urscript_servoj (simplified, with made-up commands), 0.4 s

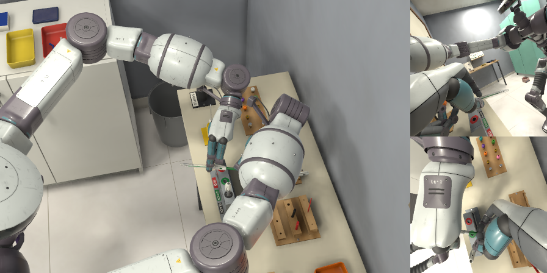R joints 133 7 -99 58 121 -100 18, 746 89 914, -79 -29 -55, 37 48 -79, 0, tips 24 46 134, 27 68 136, 9 54 84. L joints 137 45 -113 84 -9 81 91, 684 129 925, -40 -40 -83, 30 80 -52, 0, tips 21 -45 154, 25 -70 155, 9 -54 86. Torso joints 280. Base. Camera 416 -693 2241, 17 56 -81, 94 -34 -3
right: servoj([2.3220, 0.1227, -1.7240, 1.0053, 2.1055, -1.7380, 0.3072])
right: rq_move(255)
right: set_thumb([0.024, 0.046, 0.134])
right: set_index([0.027, 0.068, 0.136])
right: set_middle([0.009, 0.054, 0.084])
left: servoj([2.3994, 0.7835, -1.9709, 1.4656, -0.1584, 1.4178, 1.5841])
left: rq_move(255)
left: set_thumb([0.021, -0.045, 0.154])
left: set_index([0.025, -0.070, 0.155])
left: set_middle([0.009, -0.054, 0.086])
set_torso([0.280])
set_base([0.000, 0.000, 0.0000])

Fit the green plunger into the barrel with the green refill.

right: servoj([2.3215, 0.1232, -1.7220, 1.0123, 2.1055, -1.7355, 0.3136])
right: set_thumb([0.024, 0.048, 0.133])
right: set_index([0.028, 0.064, 0.134])
left: set_thumb([0.022, -0.049, 0.152])
left: set_index([0.025, -0.066, 0.154])
left: set_middle([0.009, -0.054, 0.087])
